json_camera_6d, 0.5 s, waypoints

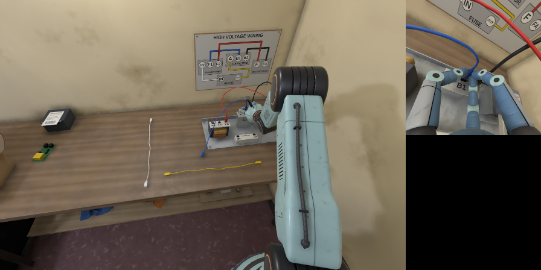R 239 -143 991, -10 -39 92, 99 -8 8, 4, tips 0 -19 145, 3 2 146, -5 2 147. Base. Head -33 45. Camera 742, 0 -70 -71
{"arm": {"position": [0.239, -0.143, 0.991], "rotation": [-0.046, -0.919, -0.392, 0.994, -0.083, 0.077], "gripper": 0.004, "thumb": [0.000, -0.019, 0.145], "index": [0.003, 0.002, 0.146], "middle": [-0.005, 0.002, 0.147]}, "base": [0.000, 0.000, 0.000], "head": [-0.584, 0.789]}

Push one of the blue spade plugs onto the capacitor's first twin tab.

{"arm": {"position": [0.239, -0.140, 0.994], "rotation": [-0.048, -0.922, -0.385, 0.994, -0.083, 0.076], "gripper": 0.053, "thumb": [0.000, 0.016, 0.119], "index": [-0.038, -0.022, 0.093], "middle": [0.038, -0.023, 0.091]}, "base": [0.000, 0.000, 0.000], "head": [-0.582, 0.789]}
